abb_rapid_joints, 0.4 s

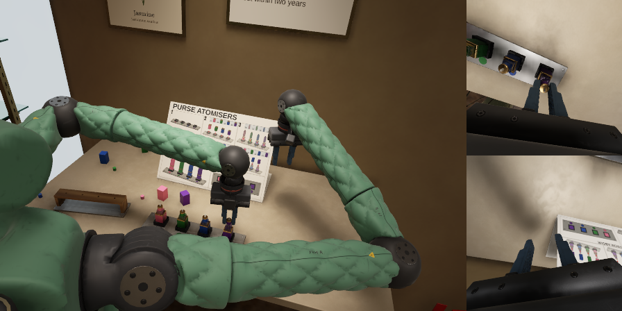R joints -24 82 46 115 92 -112 20, 529 -665 1032, 0 0 -100, 0 100 0, 40. L joints 100 -22 -91 96 -82 84 104, 361 -463 943, 0 0 -100, -24 -97 0, 16. Torso joints 564. Base. Camera -342 -317 1638, 82 -17 -54, -16 -99 6
T_ROB_R: MoveAbsJ [-24.4,82.2,45.7,114.6,91.7,-111.7,20.3], vmax, fine, tool0;
T_ROB_R: g_MoveTo 40.2;
T_ROB_L: MoveAbsJ [100.0,-22.0,-90.7,95.8,-81.6,84.3,103.6], vmax, fine, tool0;
T_ROB_L: g_MoveTo 16.0;
Set_torso [563.8];
Set_base [0.0,0.0,0.0];

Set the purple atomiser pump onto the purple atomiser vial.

T_ROB_L: MoveAbsJ [99.7,-22.1,-91.3,95.8,-82.0,83.9,103.7], vmax, fine, tool0;
T_ROB_L: g_MoveTo 7.8;
